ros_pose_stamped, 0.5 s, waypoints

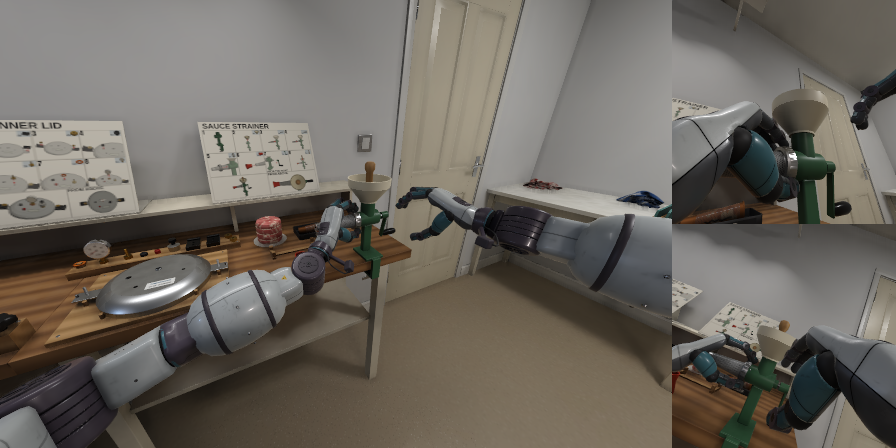R 850 -256 1026, 59 51 -62, 59 25 77, 76, tips 21 9 153, 30 106 155, 6 106 155. L 934 -108 996, 73 -64 -23, -43 -17 -89, 52, tips 22 -19 153, 30 -91 155, 6 -91 154. Base. Head -4 23. Camera 270 -6 1265, 92 -6 -39, -7 -100 0
right_pose: {position: {x: 0.8499, y: -0.2556, z: 1.0256}, orientation: {x: 0.455, y: 0.778, z: 0.410, w: 0.141}}
right_gripper: {position: 0.0764}
right_thumb: {thumb_x: 0.0214, thumb_y: 0.0094, thumb_z: 0.1533}
right_index: {index_x: 0.0301, index_y: 0.1059, index_z: 0.1550}
right_middle: {middle_x: 0.0056, middle_y: 0.1064, middle_z: 0.1549}
left_pose: {position: {x: 0.9342, y: -0.1082, z: 0.9960}, orientation: {x: -0.466, y: 0.631, z: -0.606, w: 0.131}}
left_gripper: {position: 0.0517}
left_thumb: {thumb_x: 0.0222, thumb_y: -0.0189, thumb_z: 0.1532}
left_index: {index_x: 0.0303, index_y: -0.0907, index_z: 0.1547}
left_middle: {middle_x: 0.0062, middle_y: -0.0913, middle_z: 0.1544}
base: {forward: 0.0000, left: 0.0000, turn_left: 0.000}
head: {pan: -0.066, tilt: 0.403}

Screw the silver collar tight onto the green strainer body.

right_pose: {position: {x: 0.8500, y: -0.2555, z: 1.0257}, orientation: {x: 0.455, y: 0.778, z: 0.410, w: 0.141}}
right_thumb: {thumb_x: 0.0215, thumb_y: 0.0093, thumb_z: 0.1533}
right_index: {index_x: 0.0301, index_y: 0.1061, index_z: 0.1550}
right_middle: {middle_x: 0.0056, middle_y: 0.1064, middle_z: 0.1550}
left_pose: {position: {x: 0.9348, y: -0.1075, z: 0.9953}, orientation: {x: -0.434, y: 0.633, z: -0.619, w: 0.168}}
left_gripper: {position: 0.0372}
left_thumb: {thumb_x: 0.0222, thumb_y: -0.0299, thumb_z: 0.1522}
left_index: {index_x: 0.0303, index_y: -0.0857, index_z: 0.1537}
left_middle: {middle_x: 0.0062, middle_y: -0.0884, middle_z: 0.1534}
base: {forward: 0.0001, left: 0.0000, turn_left: 0.000}
